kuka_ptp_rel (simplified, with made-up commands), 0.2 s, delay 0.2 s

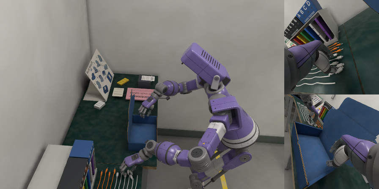R joints 56 41 -32 121 50 -63 3, 498 -82 890, 19 17 -97, 68 69 25, 32, tips 15 23 125, 21 70 125, 4 71 126, -13 71 121. L joints 99 65 -96 104 22 -54 87, 575 339 820, 19 7 -98, -93 -31 -20, 36, tips 15 -21 124, 21 -72 126, 4 -72 126, -12 -72 122. Torso joints 395. Base. Camera 479 1323 2065, 3 -82 -58, -100 -6 4

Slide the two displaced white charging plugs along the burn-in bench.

R: PTP_REL {A1 0.00, A2 -0.02, A3 -0.02, A4 0.07, A5 -0.07, A6 -0.05, A7 0.06}
R: GRIP(32.4)
L: PTP_REL {A1 -0.95, A2 -0.48, A3 0.09, A4 -0.83, A5 -1.01, A6 0.47, A7 0.80}
L: GRIP(35.9)
